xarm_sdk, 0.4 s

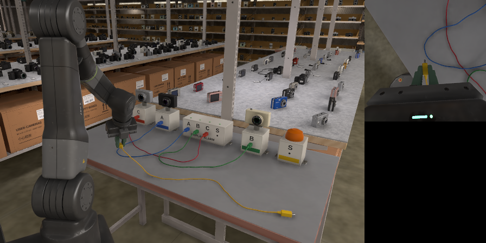R 303 351 79, 1 42 -91, 100 -2 0, 13. Base. Camera 42 -687 570, 43 83 -35, 89 -46 0
arm.set_servo_cartesian([302.9, 350.9, 79.1, -179.9, -25.1, 88.6])
arm.set_gripper_position(103)
base.move(0.0, 0.0, 0.0)

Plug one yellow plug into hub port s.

arm.set_servo_cartesian([400.1, 324.7, 83.6, -180.1, -25.0, 71.9])
arm.set_gripper_position(2)
base.move(0.1, 0.0, 0.0)
